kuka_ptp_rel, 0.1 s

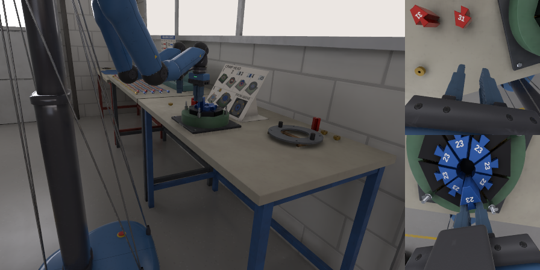R joints -38 28 83 0 -110 9, 484 98 136, 0 0 -100, 49 -87 0, 14. L joints 20 10 107 0 -115 135, 465 356 130, 4 1 -100, -41 -91 -3, 28. Torso joints 805. Base. Camera 59 -1072 402, 34 88 -34, 94 -35 4

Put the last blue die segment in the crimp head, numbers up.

R: PTP_REL {A1 0.05, A2 -0.23, A3 -1.06, A4 0.01, A5 1.28, A6 -0.05}
R: GRIP(7.5)
